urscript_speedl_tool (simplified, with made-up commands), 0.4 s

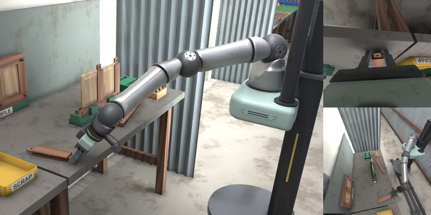R -257 673 1097, -55 82 14, -25 0 -97, 42. Base. Camera 690, 2 39 92, 100 -6 0

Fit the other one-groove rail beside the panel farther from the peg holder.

speedl(in_tool([0.000, 0.000, 0.001, 0.00, 0.00, 0.00]), a=5)
rq_move(251)
set_base([0.000, 0.000, 0.000])
